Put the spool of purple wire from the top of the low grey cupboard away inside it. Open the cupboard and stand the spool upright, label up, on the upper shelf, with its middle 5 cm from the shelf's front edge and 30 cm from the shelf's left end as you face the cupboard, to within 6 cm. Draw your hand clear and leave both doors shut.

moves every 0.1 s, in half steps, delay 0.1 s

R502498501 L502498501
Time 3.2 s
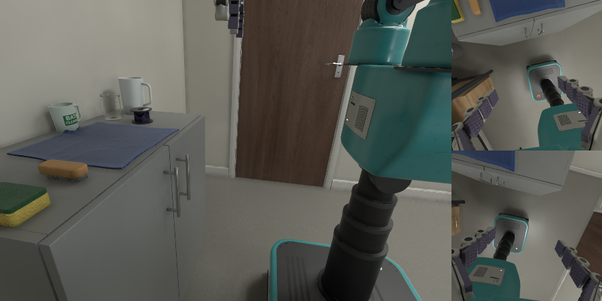C522 R509486463500600500517500598116e602377453 L502488382500600500517500598116e592376366

R502500501 L502500501
R502506501e496510501 L502506501e496510501
R502518499e498522501 L502518499e498522501
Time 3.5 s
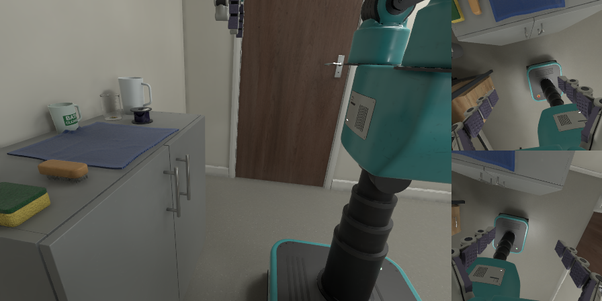C522 R509487463500600500517500598116e602377453 L502488382500600500517500598116e592376366

R502530499e498536499 L502530499e498536499
R502542499e496546501 L502542499e496546501
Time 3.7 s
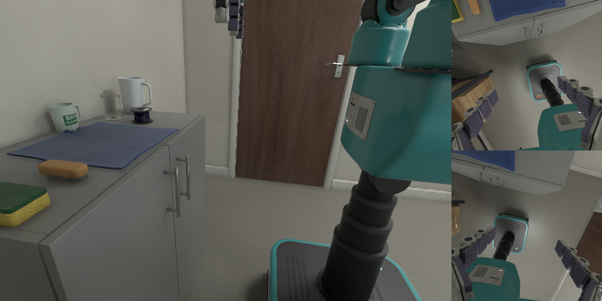C522 R509488463500600500517500598116e602378453 L502489382500600500517500598116e592377366

R502552501e494552500 L502552501e493552502
R502560501e489556501 L502560501e489554501
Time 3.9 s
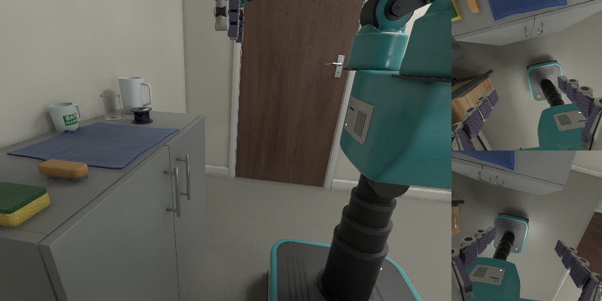C522 R509491463500600500517500598116e602382453 L502493382500600500517500598116e592381366

R502560501e491556502 L502560501e489554501
R502556501e494554500 L502556501e493554502
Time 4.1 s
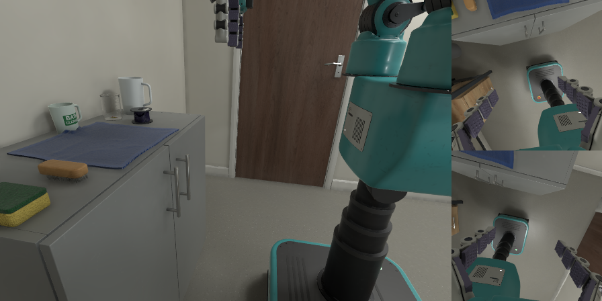C522 R509497463500600500517500598116e601387454 L502498382500600500517500598116e592385366

R502550499e496554501 L502550499e496552501
R502546499e498552499 L502546499e498552499
